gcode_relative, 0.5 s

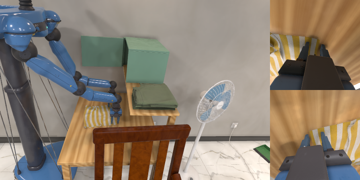R 567 0 13, -3 -1 -100, -99 -11 3, 41. L 531 241 13, -2 0 -100, 98 18 -2, 40. Base. Camera 528 -1119 932, 14 87 -47, 99 -10 10

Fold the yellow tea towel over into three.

T1 G91 G1 X-0.8 Y0.2 Z0.0 A0.0 B0.0 C0.0 S34.9
T2 G91 G1 X-0.6 Y0.0 Z0.0 A0.0 B0.0 C0.0 S34.5
